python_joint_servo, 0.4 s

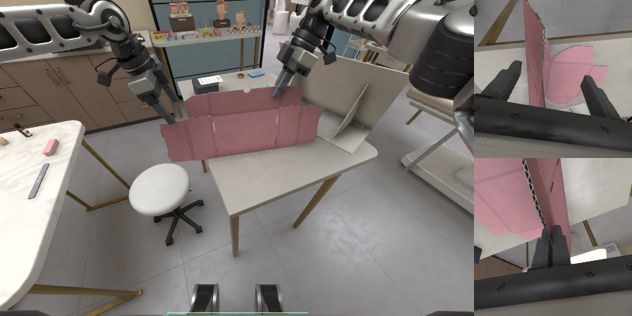R joints 102 14 -108 35 -46 91 -82, 589 -116 197, -13 39 -91, -98 -20 5, 3. L joints 106 43 -103 85 -73 73 -45, 534 187 177, 15 -26 -95, 99 11 13, 85. Torso joints 415. Base. Head 0 49. Camera 117 1 435, 66 0 -75, 0 -100 0
right.servo_j([1.783, 0.242, -1.891, 0.606, -0.807, 1.582, -1.425])
right.gripper.move(0.003)
left.servo_j([1.849, 0.758, -1.800, 1.492, -1.269, 1.266, -0.785])
left.gripper.move(0.085)
torso.move(0.415)
base.move(0.000, 0.000, 0.000)
head.move(0.001, 0.850)

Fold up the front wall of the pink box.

right.servo_j([1.749, 0.209, -1.881, 0.539, -0.830, 1.518, -1.499])
right.gripper.move(0.000)
left.servo_j([1.911, 0.893, -1.773, 1.727, -1.330, 1.250, -0.820])
